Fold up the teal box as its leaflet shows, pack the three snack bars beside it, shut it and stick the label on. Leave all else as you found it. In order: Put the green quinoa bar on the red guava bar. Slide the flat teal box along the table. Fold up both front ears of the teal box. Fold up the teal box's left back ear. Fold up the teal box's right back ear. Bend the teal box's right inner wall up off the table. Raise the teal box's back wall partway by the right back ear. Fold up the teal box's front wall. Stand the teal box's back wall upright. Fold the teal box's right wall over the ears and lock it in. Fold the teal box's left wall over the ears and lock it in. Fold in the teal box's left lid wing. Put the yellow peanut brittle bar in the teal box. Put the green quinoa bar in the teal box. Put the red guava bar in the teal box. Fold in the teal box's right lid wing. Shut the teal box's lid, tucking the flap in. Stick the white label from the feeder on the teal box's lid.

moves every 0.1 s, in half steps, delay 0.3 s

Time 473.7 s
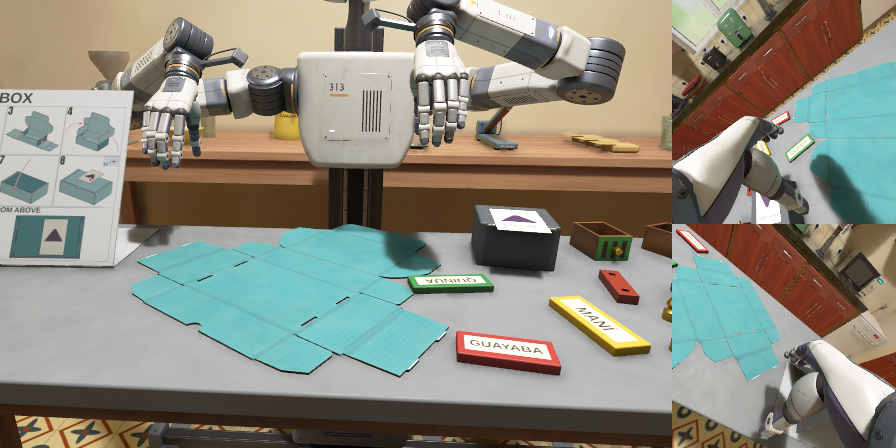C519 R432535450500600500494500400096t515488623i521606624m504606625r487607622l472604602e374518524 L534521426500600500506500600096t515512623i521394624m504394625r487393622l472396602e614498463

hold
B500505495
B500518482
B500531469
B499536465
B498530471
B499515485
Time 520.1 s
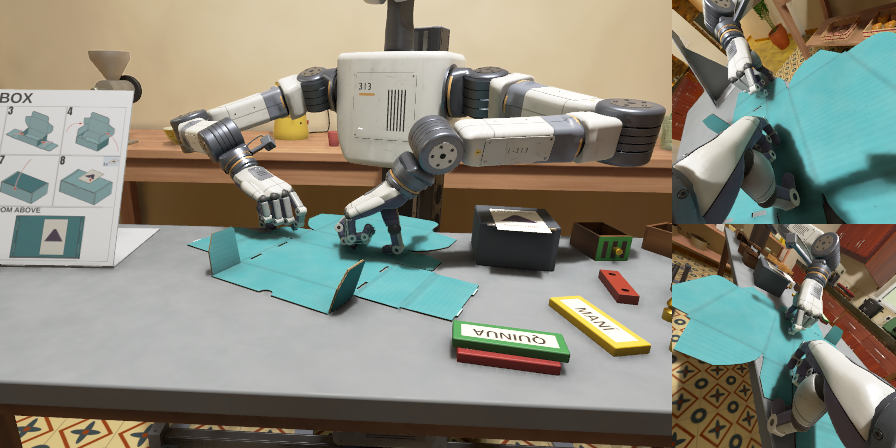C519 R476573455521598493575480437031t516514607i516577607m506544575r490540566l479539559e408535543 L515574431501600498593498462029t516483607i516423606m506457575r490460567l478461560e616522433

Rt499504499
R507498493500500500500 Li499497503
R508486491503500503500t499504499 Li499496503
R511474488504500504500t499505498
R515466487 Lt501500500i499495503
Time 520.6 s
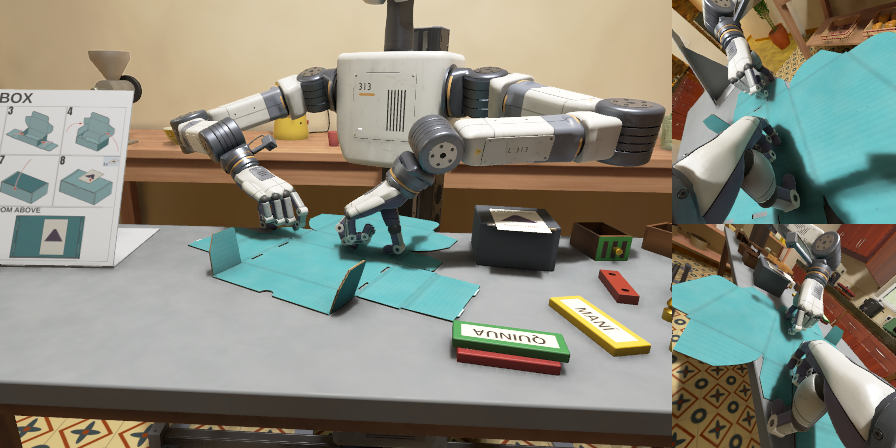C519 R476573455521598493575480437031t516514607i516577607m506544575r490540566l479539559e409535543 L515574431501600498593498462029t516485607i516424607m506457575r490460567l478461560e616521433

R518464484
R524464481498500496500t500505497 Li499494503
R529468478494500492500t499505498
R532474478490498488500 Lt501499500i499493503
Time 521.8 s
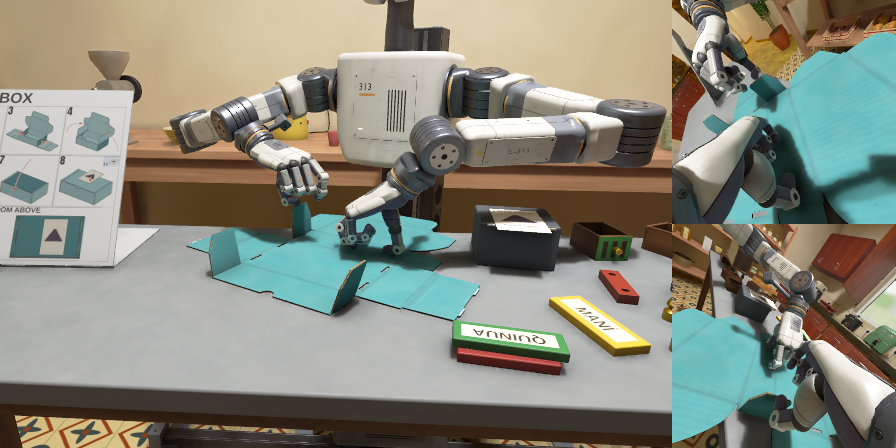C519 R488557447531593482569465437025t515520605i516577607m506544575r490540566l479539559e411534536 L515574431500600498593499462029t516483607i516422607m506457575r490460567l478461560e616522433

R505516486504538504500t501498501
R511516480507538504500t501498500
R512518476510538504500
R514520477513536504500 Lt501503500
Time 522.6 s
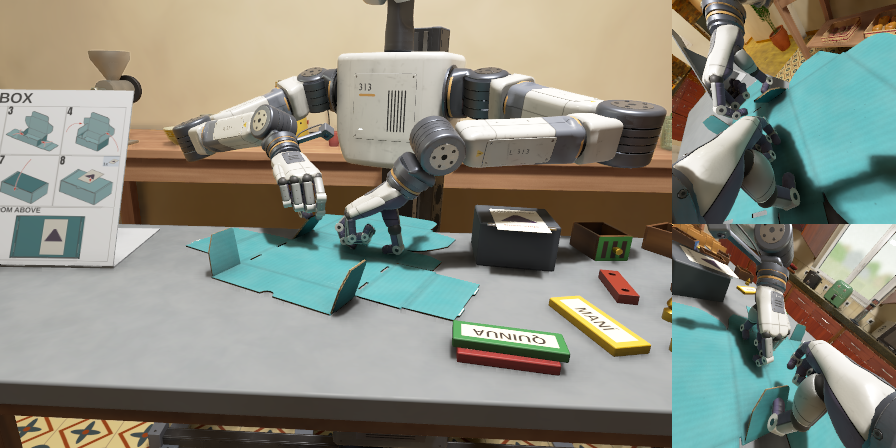C519 R491564441517596477531473409030t516515607i516577607m506544575r490540566l479539559e415538530 L515574431500600498592500462029t516483606i516422607m506457575r490460567l478461560e616522433

Rt500501500 Lt500503501
hold
hold
hold
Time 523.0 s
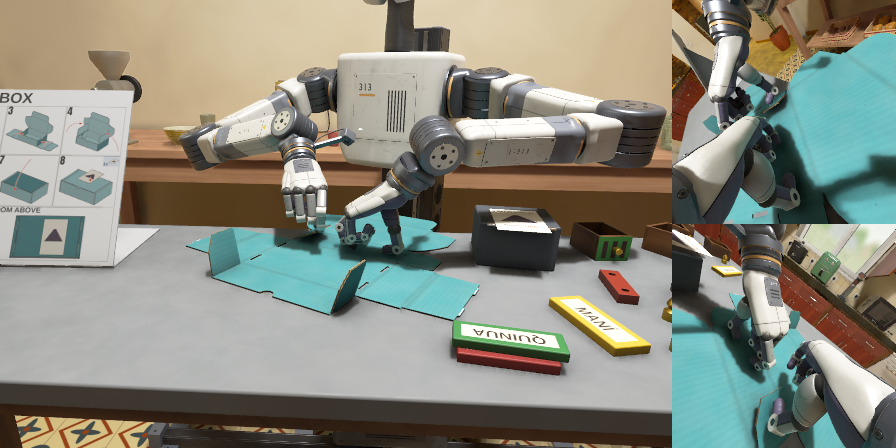C519 R493567438512597480514479403030t516515607i516577607m506544575r490540566l479539559e420542523 L515574431500600498592500462029t516483607i516423607m506457575r490460567l478461560e616522433

Lt500503500i498492504
R498504493
Li498491504
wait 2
R486484503500484500500t500500499
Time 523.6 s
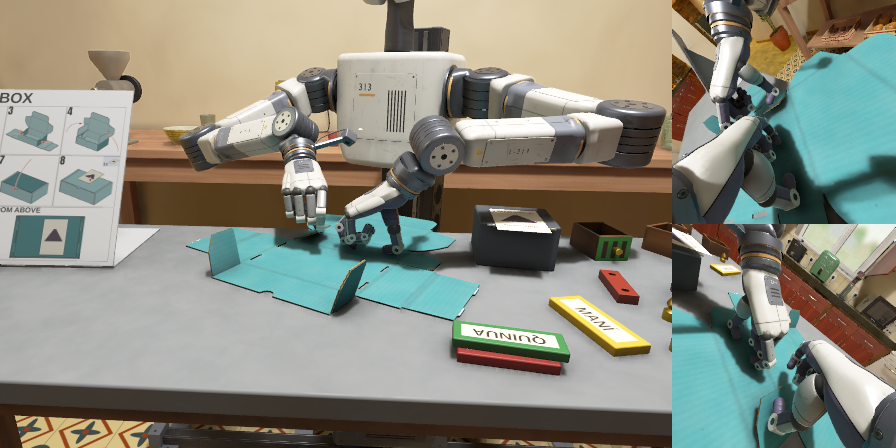C519 R493567438511597480513479403029t516516607i516577607m506544575r490540566l479539559e420542523 L515574431499600498593500462029t516484607i516423607m506457575r490460567l478461560e616522433

R475468509500468500500e464456526 L503528500t500504501
R469458512500462500500 L504520498
R473462513503464500500t500499500 L506510494i498491504
R483466512504466501500 L510494490503500497500t500504500
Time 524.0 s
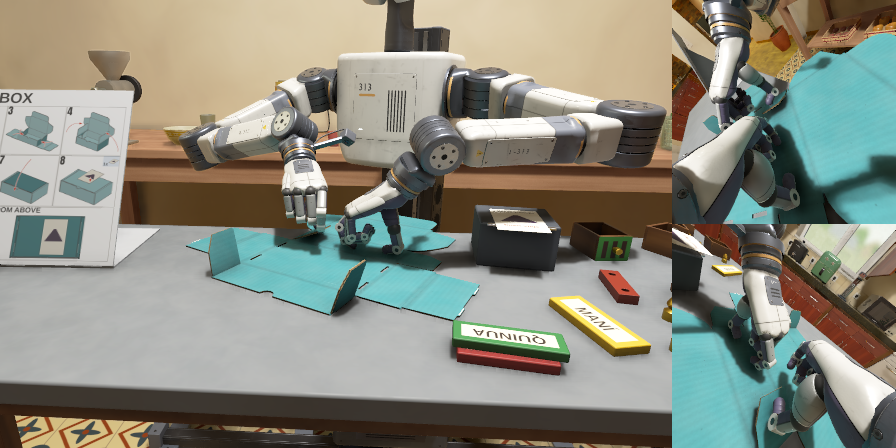C519 R492565439513597481520479404029t516516607i516577607m506544575r490540566l479539559e417538525 L515574431499600498593500462029t516483607i516423607m506457575r490460567l478461560e616522433

R493470510507466504500 L514480486
R509480503510466510500 L524476478506500503500t500498499i500497500
R525488497510466515500 L536476471510502507500t500497499i501505497
R539498491510468518500 L549486463513502510500i501508496e534494516
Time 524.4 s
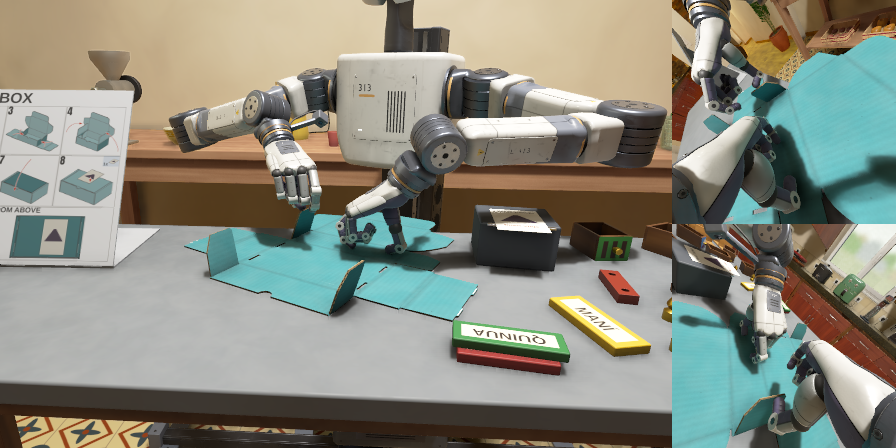C519 R488558442516598486541480411029t516516607i516577607m506544575r490540566l479539559e413531529 L516573430500600500592500462035t516487608i515417610m506457575r490460567l478461560e617522433

R545504488510470518500 L553492462514504511500
R542518488509472517500 L553494462513504512500
R535538489506476514500 L554496463513504512500i500501500
R524568492503486508500 L556496465510502512500
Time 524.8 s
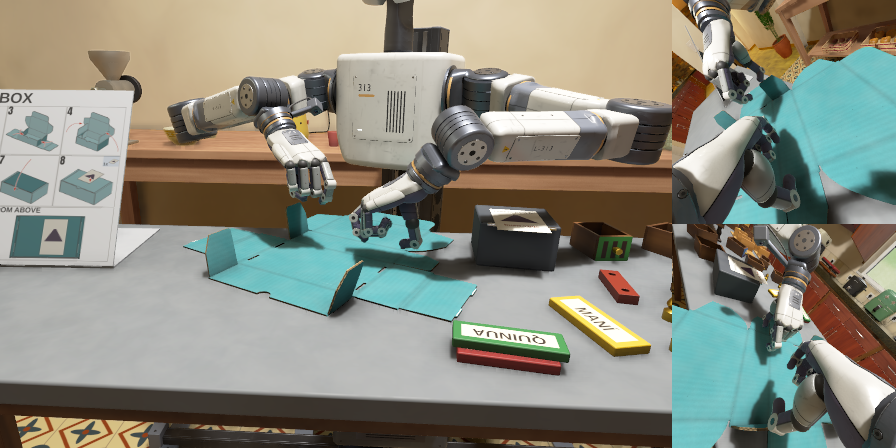C519 R491555442509600495562491422030t516516607i516577607m506544575r490540566l479539559e416526521 L522569425497600506592505461032t516484607i515419609m506457575r490460567l478461560e622521435

R514588494502494504500e514534494 L552498466507500513500
R507566498 L535498478
L514500491
hold
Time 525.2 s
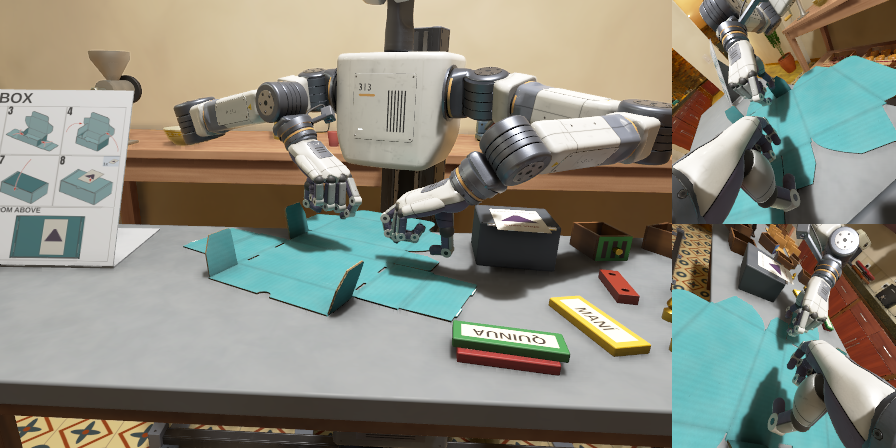C519 R498563440499600501575501433030t516516607i516577607m506544575r490540566l479539559e423526512 L533567418488598515590517460030t516484607i516422608m506457575r490460567l478461560e629522439

R497500500
hold
hold
hold
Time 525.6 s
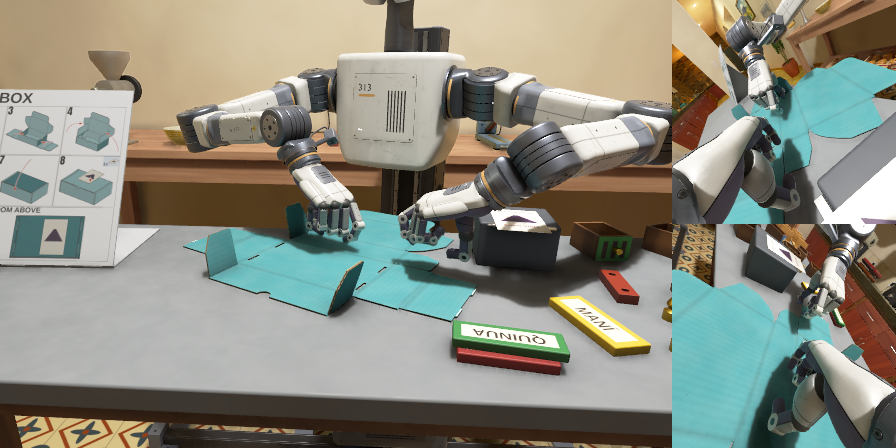C519 R499571439499600501575502434030t516516607i516577607m506544575r490540566l479539559e424530512 L538567415484597516589521461030t516484607i516422608m506457575r490460567l478461560e632522441

hold
hold
R501500501
R500498503
R500498503
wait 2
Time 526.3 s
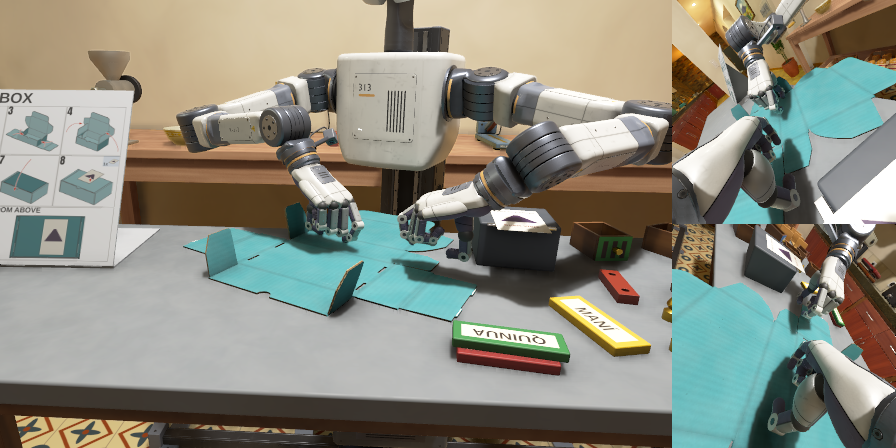C519 R499571439499600501575502434030t516516607i516577607m506544575r490540566l479539559e424530512 L538567415485597516590521460030t516484607i516422608m506457575r490460567l478461560e631522441

R497514500 L496512502
R494526500 L492524503
R490534502 L487532505
R492532500 L487528505
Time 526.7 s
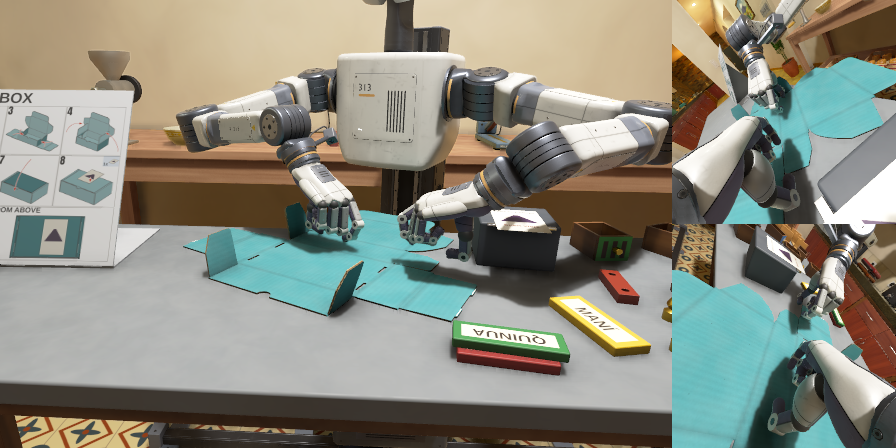C519 R499571440499600501575502434030t516516607i516577607m506544575r490540566l479539559e423529512 L537567415485597516590521461030t516484607i516422608m506457575r490460567l478461560e631522441

R493528502 L487520507
R493530502i500500501 L486510506
L482504505
L483504506
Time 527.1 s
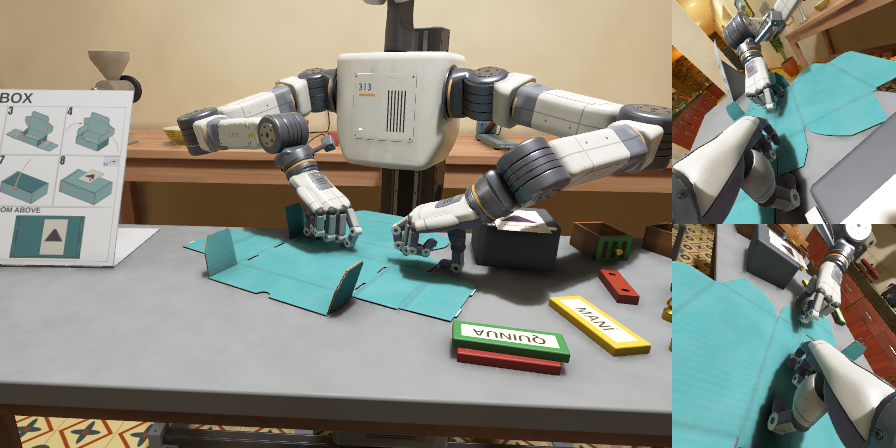C519 R498574440499600500575501434029t516517606i516578607m506544575r490540566l479539559e423532513 L535573416485598516589521460030t516484607i516422608m506457575r490460567l478461560e630524440

Ri500499502 L487504505
Rt500498501
Lt500498499
Lt500497499
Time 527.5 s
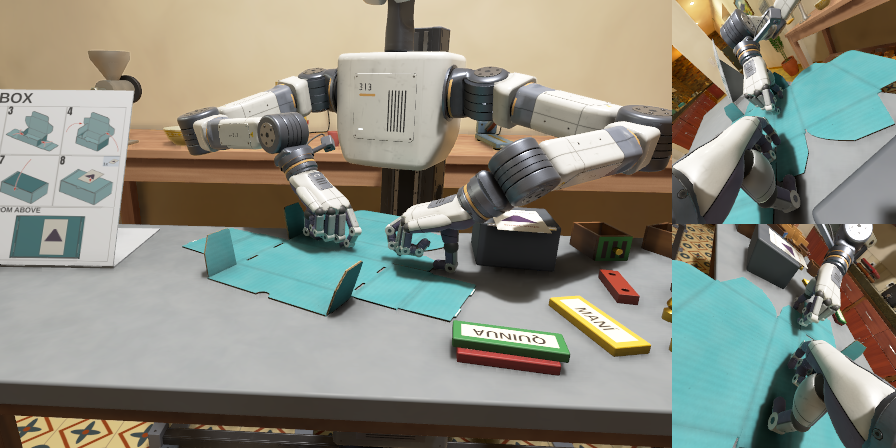C519 R498574440498600500575501434029t516517606i516578606m506544575r490540566l479539559e423532514 L533573418485598515590520461031t516486607i516422608m506457575r490460567l478461560e629524440

hold
Ri500501503 L492498500501500499500t500497499
R499530501 L489484500498498496500t500497499e498484496
L486470503498500496500t500496499
L483464506500500497500
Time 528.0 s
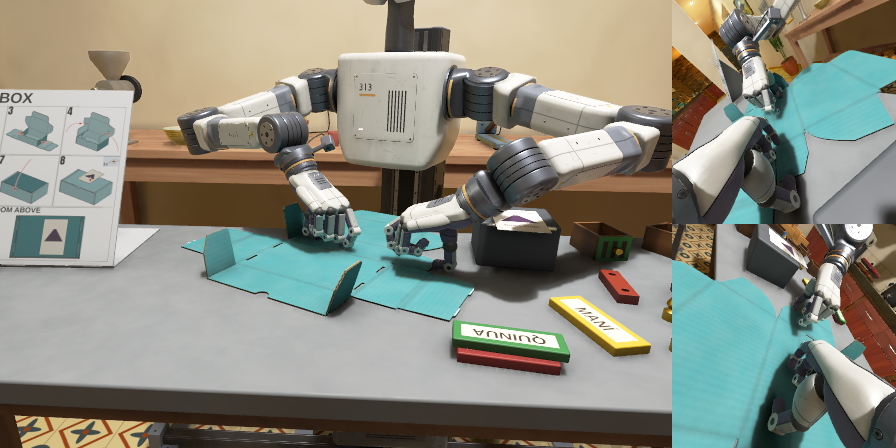C519 R497574440498600500575501434029t516516607i516577607m506544575r490540566l479539559e423532514 L533573418485598515590520460031t516485607i516422608m506457575r490460567l478461560e629525440

L476464510503500500500t500496498
Ri499503502 L471464513504500504500t500495498
L468466516506500511500t500495498
L465472519508502518500
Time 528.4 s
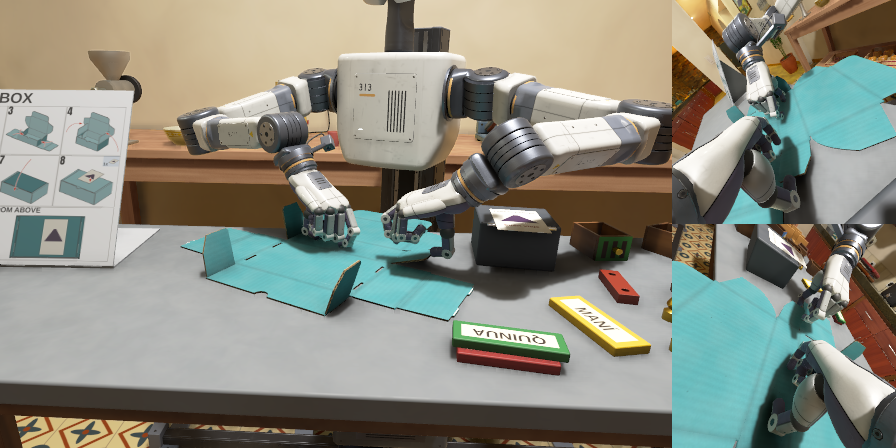C519 R497574440498600500575501434030t516515607i516576607m506544575r490540566l479539559e423532514 L531567419488598514590517461031t516486608i516422608m506457575r490460567l478461560e628522439

Rt500501500i499504503 L464482518510500521500
L464488518512498522500
Ri499504503 L469496512509492517500t499501500
R500530500 L476506505504480510500t499502501
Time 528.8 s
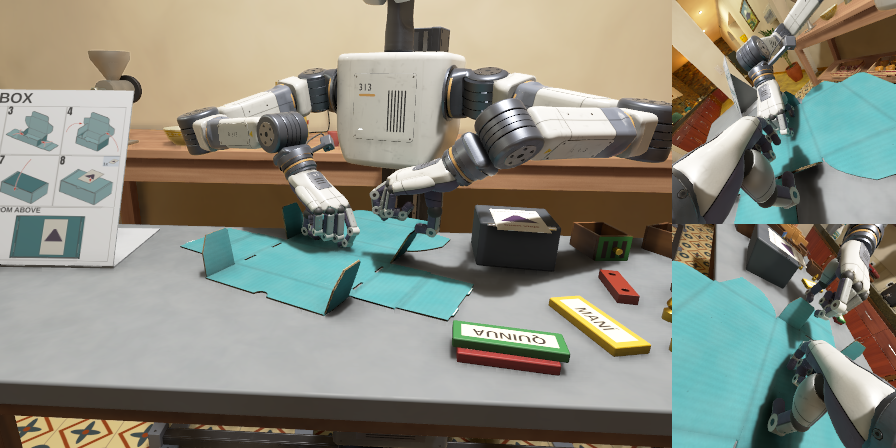C519 R497574440498600500575501434030t516515607i516577607m506544575r490540566l479539559e423532514 L525559423479596517588526461027t516481606i516422608m506457575r490460567l478461560e627521438

Ri499504503 L483514498503468503500t499503501
L487520493501462499500t499504501e522488512
L486522492501460496500t500504501e519482509
Ri499504503 L484518493500460494500
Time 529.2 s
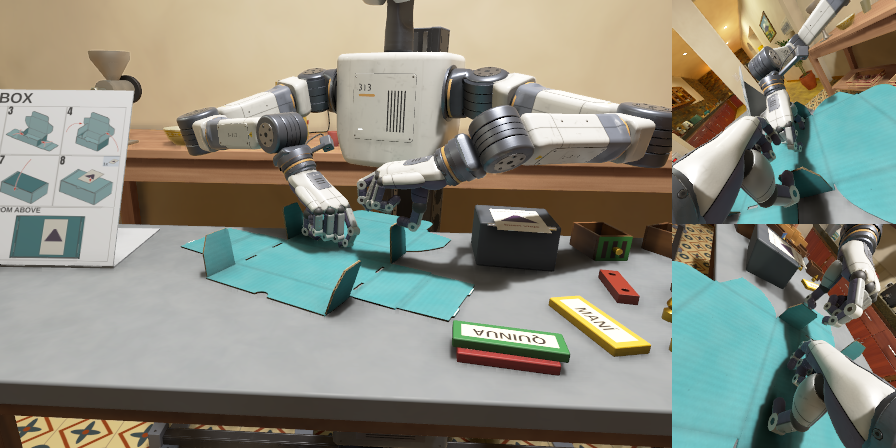C519 R497574440499600499575500434029t516516607i516577607m506544575r490540566l479539559e423532514 L519557425469593519589536471025t516479606i516422608m506457575r490460567l478461560e628523439

L479518499500462492500t500502500
Rt500499500 L475520501500462489500
L473522502501462487500
L475526503503462489500
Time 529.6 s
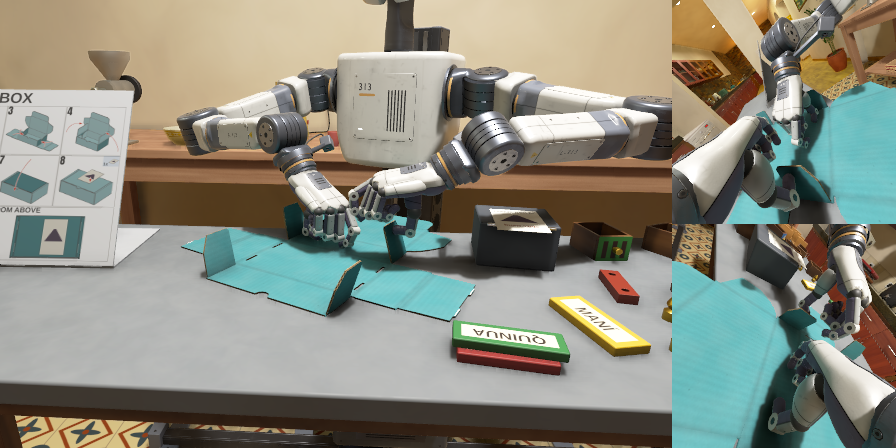C519 R497574440499600499575500434029t516517607i516578607m506544575r490540566l479539559e423532514 L517561424468594510595532496030t516484607i516422608m506457575r490460567l478461560e632520441

L477528501503466489500
L484536496502474486500t501500500
L491532495503484489500t501499500
L497520494501492493500
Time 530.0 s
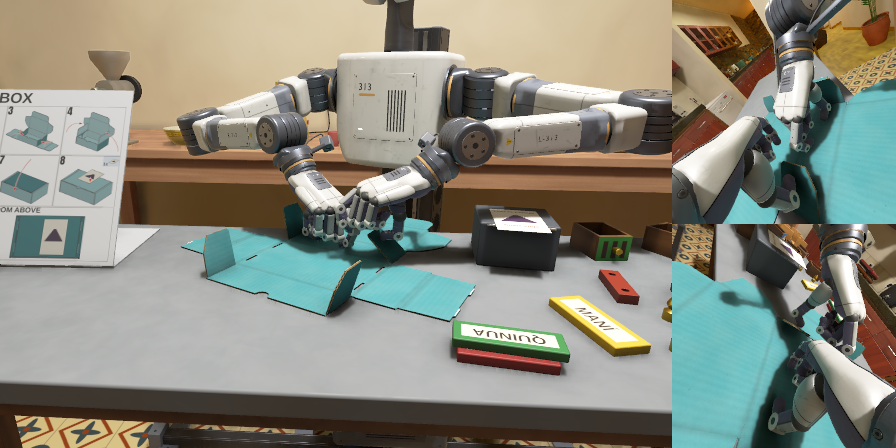C519 R497574440499600499575500434029t516517607i516578607m506544575r490540566l479539559e423532514 L512566426475597503595524521031t515485607i516422608m506457575r490460567l478461560e629518439

Rt500498500
hold
hold
hold
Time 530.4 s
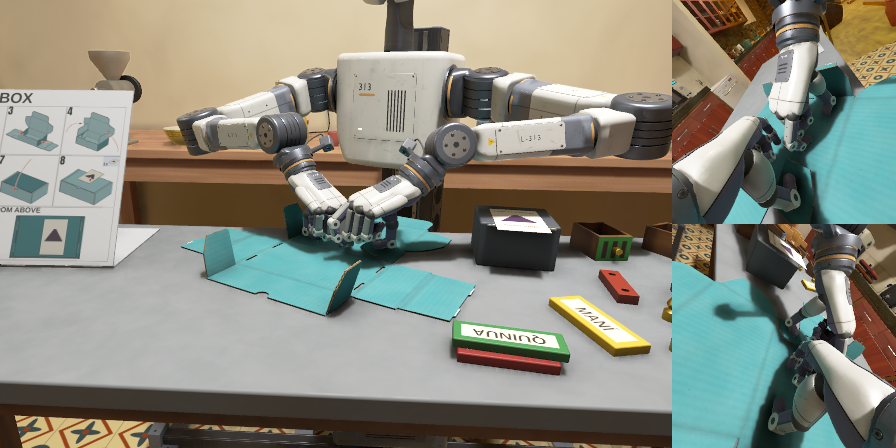C519 R497574440499600499575500434029t516517607i516578607m506544575r490540566l479539559e423532514 L511570425481598502593518531030t516484607i516422608m506457575r490460567l478461560e625519436

Rt500498501i499505504 L498504496
L498506493
L498508493
hold
Rt501498500 Lt499500499
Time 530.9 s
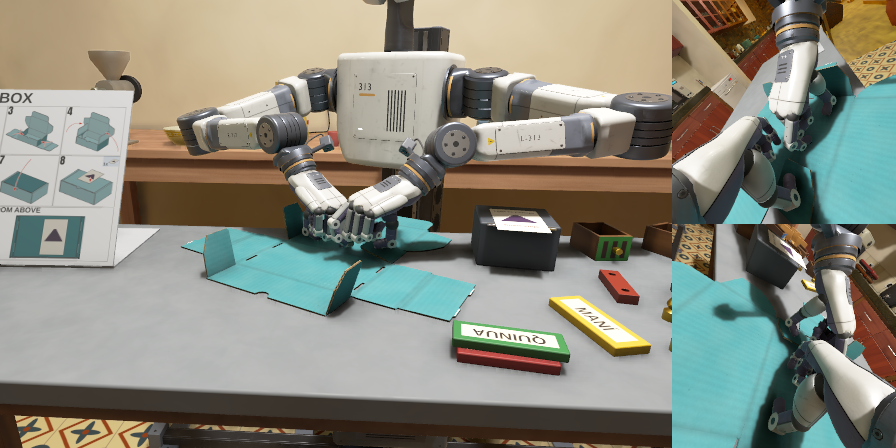C519 R497574440499600499575500434029t516516607i516578607m506544575r490540566l479539559e423532514 L511570425481598502593518531030t516484607i516422608m506457575r490460567l478461560e625519436

hold
hold
R510526507504504501500 L522478491500512503500
R521522509504506501500i499506503 L546456486500526506500
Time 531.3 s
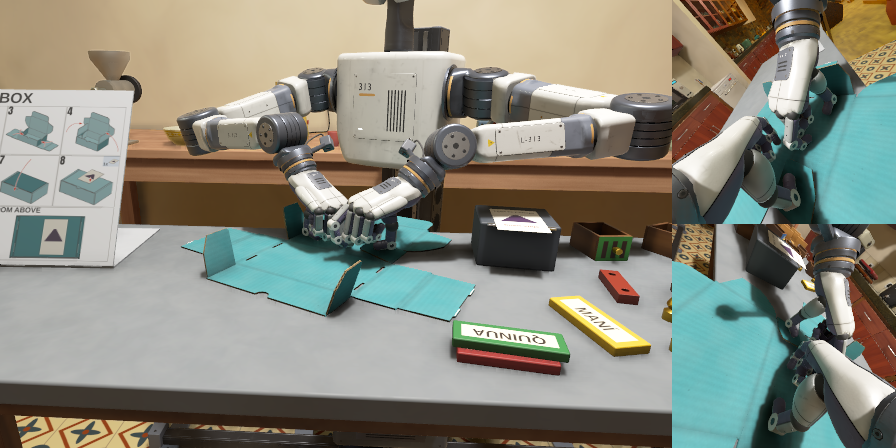C519 R497574440499600499575500434029t516516607i516577607m506544575r490540566l479539559e423532514 L511571425481598502593518531029t516484607i516422608m506457575r490460567l478461560e624519436

R527510512504506501500 L559442482500532508500t500501500
R523496508504504501500 L556446482499534507500
R510474496 L552454475499534504500
R501456482501498501500t500501500 L547462468499534501500
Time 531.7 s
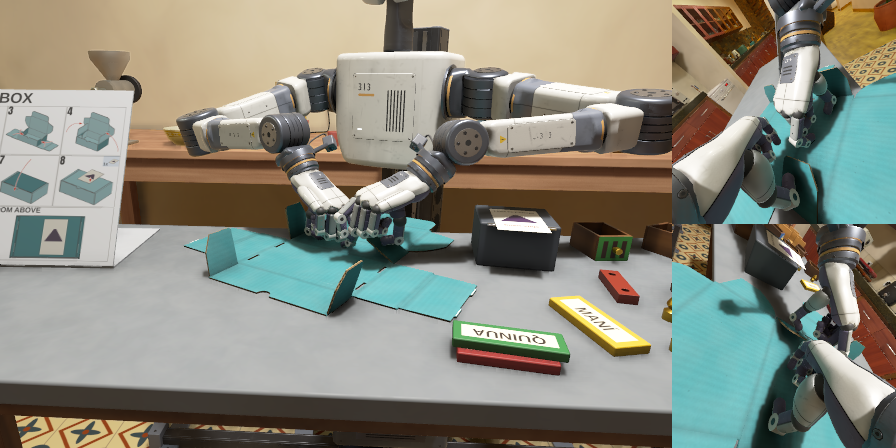C519 R500574441500600500573500432029t516516607i516577607m506544575r490540566l479539559e424532513 L516565423479598504596520520029t515483607i516422608m506457575r490460567l478461560e632516440

R495446459t499501500i500497499 L544468456496530502500
R493448438500498500500i501495498 L541474445492528503500
R488450422499500499500i501495498 L539482435490528504500
R487456421i501498498 L535486437492526503500e486498489
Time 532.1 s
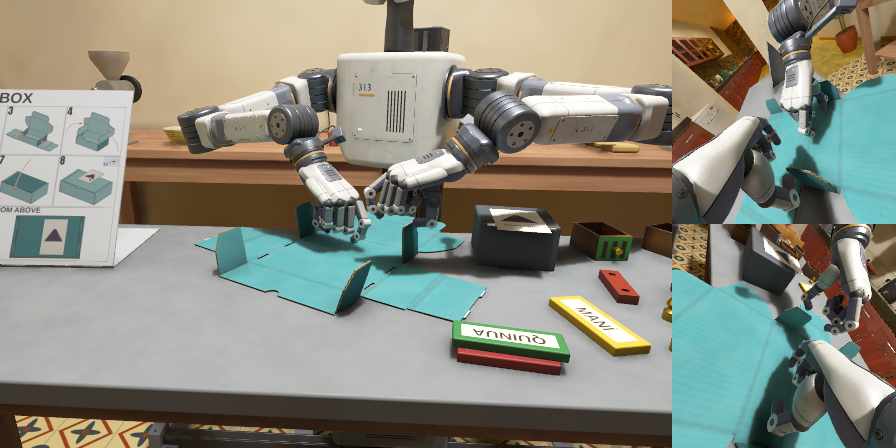C519 R502569440499600501572501431033t517515607i515583610m506544575r490540566l479539559e425529511 L526556419478597507597522500030t515484607i516422608m506457575r490460566l478461560e636515443

R492474448499500499500i500499499 L522492460493516502500
R498490482 L507496484
L500500500
hold
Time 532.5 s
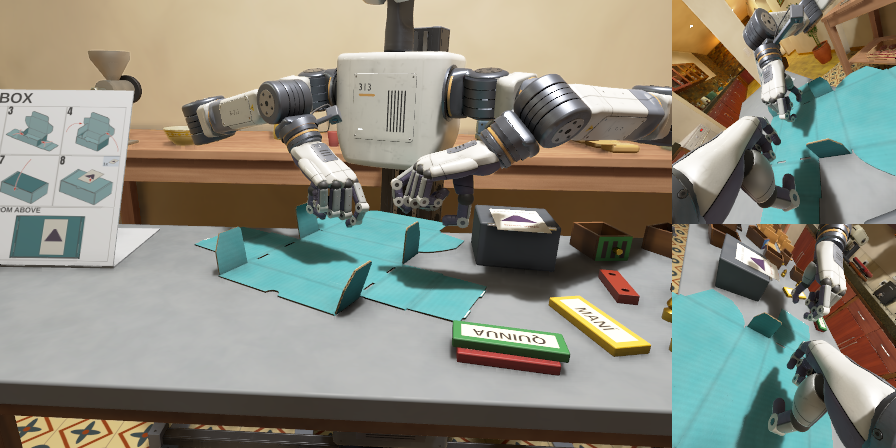C519 R500558424500600501573501432030t516516607i516578608m506544575r490540566l479539559e432523502 L535551406476597506595525479030t515484607i516422608m506457575r490460566l478461560e634515442

hold
hold
hold
R500502500 L503500503
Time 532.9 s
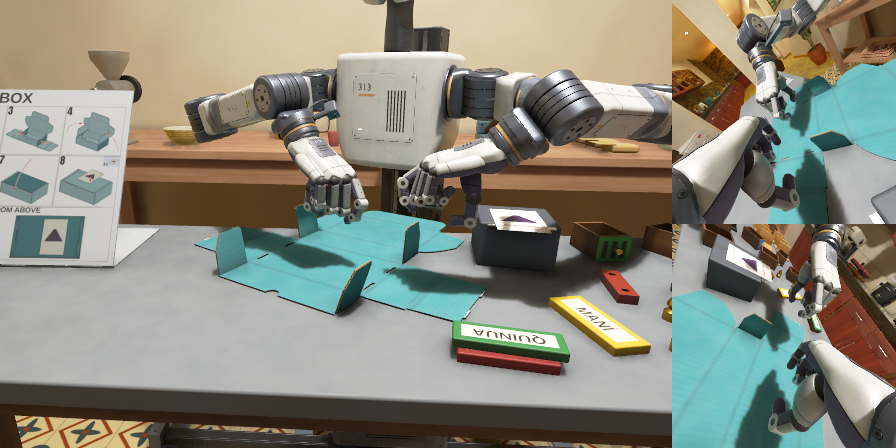C519 R499557423500600500573500432030t516516607i516578608m506544575r490540566l479539559e432523502 L535551405476597505594524477030t515484607i516422608m506457575r490460566l478461560e634515442

hold
L501500501
hold
hold
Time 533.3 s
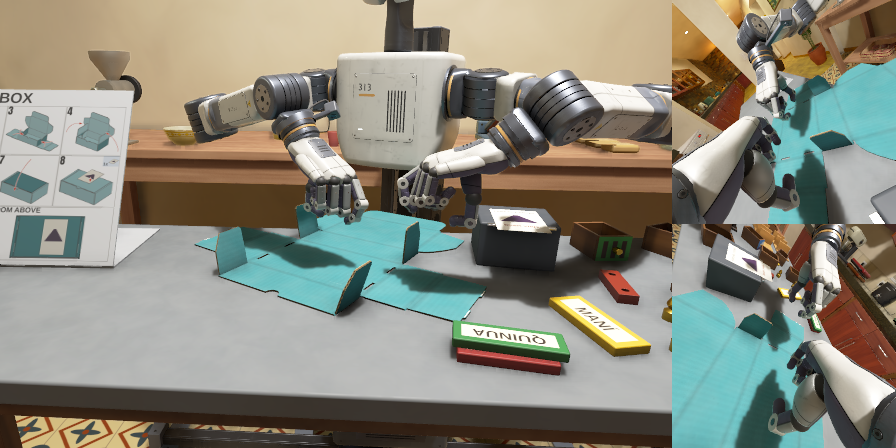C519 R499558423500600500573500432030t516516607i516578608m506544575r490540566l479539559e432523502 L535551405476597505594524477030t515484607i516422608m506457575r490460566l478461560e634515442

Rt501500501i500501502
Rt502496508i499507510
Rt502487515i499517516
Rt498478514i499522513
Rt498478508i501516506
Rt499486502
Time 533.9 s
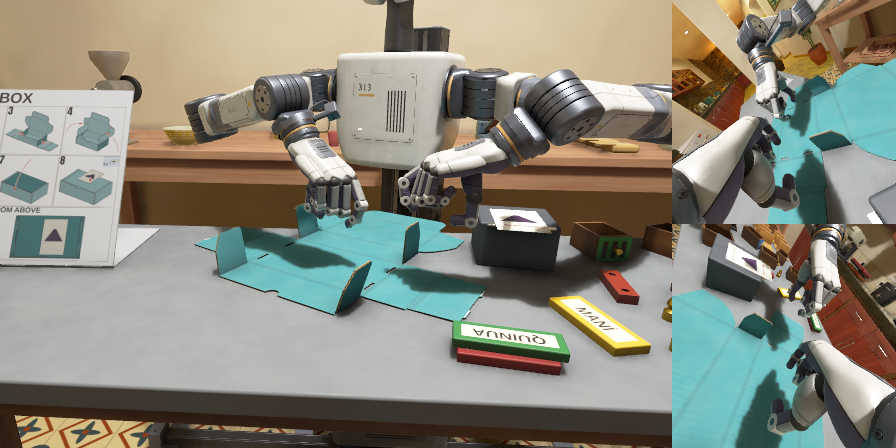C519 R499558423500600500573500432035t517513612i515583615m506544575r490540566l479539559e432523502 L535551405476597505594524477030t515484607i516422608m506457575r490460566l478461560e634515442

Rt500494500i501505500
Rt500497499
hold
R499502499t499513501i499483502 L501506496501502499500
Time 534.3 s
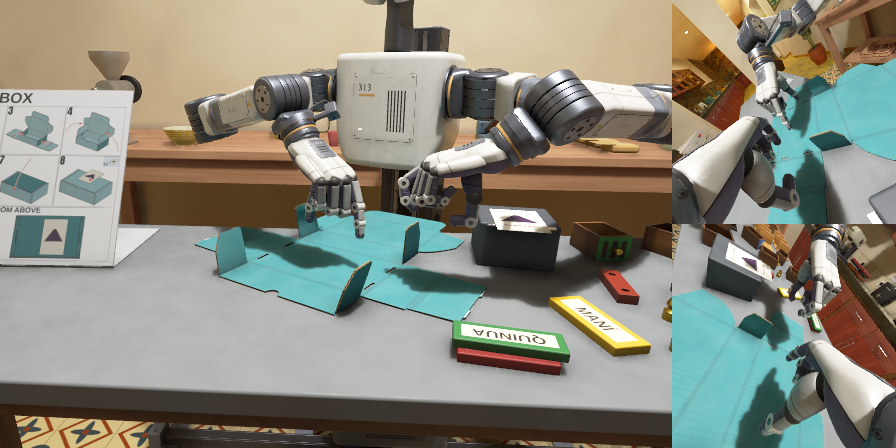C519 R500558423500600500573500432068t516490624i515602624m506544575r490540566l479539559e432523502 L535551405476597505594524477030t515484607i516422608m506457575r490460566l478461560e634515442

R498506496501498501500t499515502 L507516484500506497500
R500510494504496504500t500514501i500485501 L511524474498510496500
R500512494504496504500i500490500 L512528470498512496500
R498512496503498506500i500491500 L512528470498512496500
R498512496503496506500t500502498i500496500 L512528470498510496500
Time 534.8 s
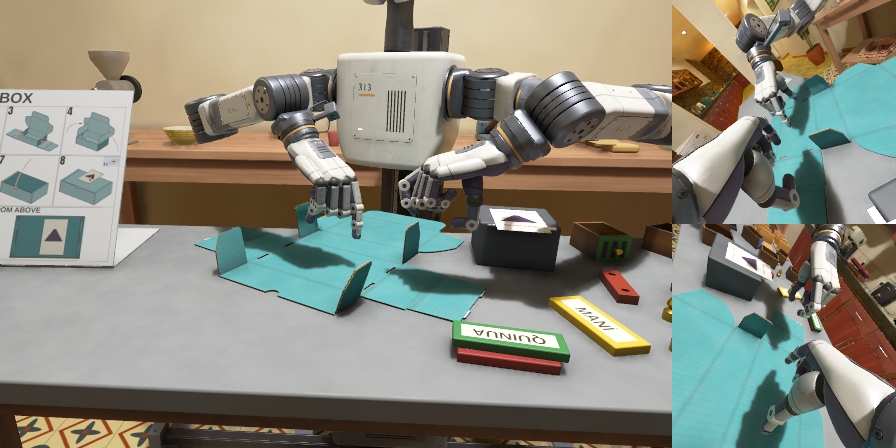C519 R499558423500600501573501432056t515496624i515592626m506544575r490540566l479539559e432523502 L536552404477597505594523476030t515484607i516422608m506457575r490460566l478461560e633515441

R498510496504496504500t500509500i500497500 L512526470497510494500
R498510493504496504500t500510500i501490499m500500499r500500499 L513528471497512494500
R498512493504498504500t500502500i500499500m500500499r499500500 L513528471498512496500
R500512494504498504500t500499500i500499500m500499500r499500500 L513528471498512496500
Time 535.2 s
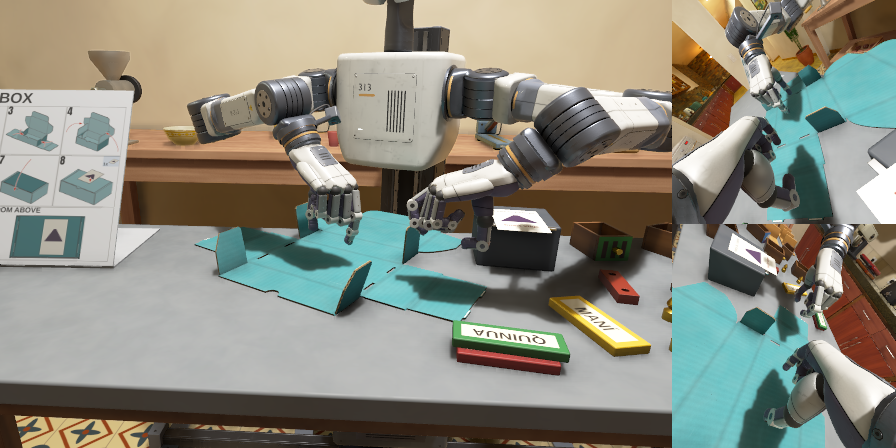C519 R499561422496600503575505434043t515504624i515582626m506544575r490540566l479539559e434523500 L538558398480598506592521468030t515484607i516422608m506457575r490460566l478461560e629517438

R498510496503496503500t500501500i500505500m500500501r500500501e507492493 L512526470497512494500
R497510494502496504500i500502500 L511528471497512494500
R498508496502498504500 L509522476498508496500
L505512489500504497500
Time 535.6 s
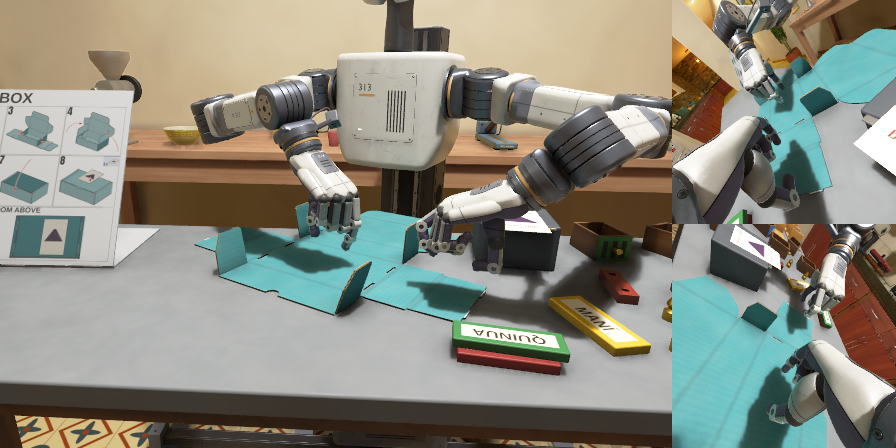C519 R499563421493599507576510436036t515510625i515579626m506543574r490540566l479539559e437523498 L542564391485599506590517459030t515484607i516422608m506457575r490460566l478461560e622519435

R500502500r500500499
hold
R500500500
hold
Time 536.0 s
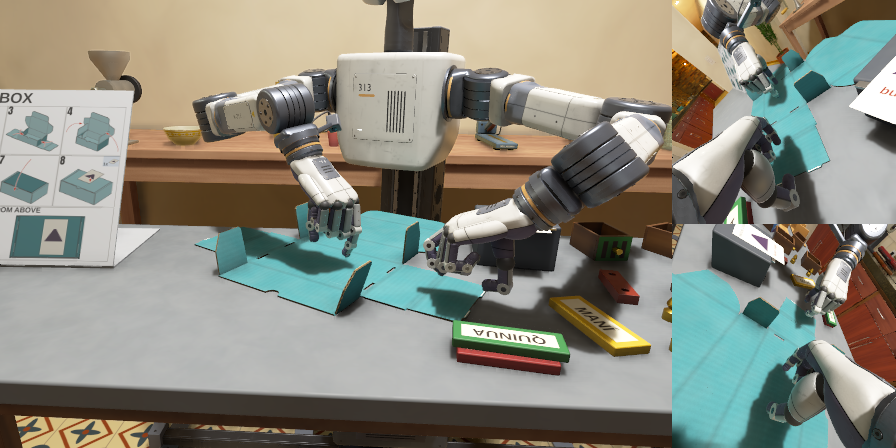C519 R498565420491599508577512437034t515513625i515580626m506544575r490540567l479539559e438522497 L543568387487599506588514455030t515484607i516422608m506457575r490460566l478461560e618520433

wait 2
L500500500
hold
R500498500
L499498499
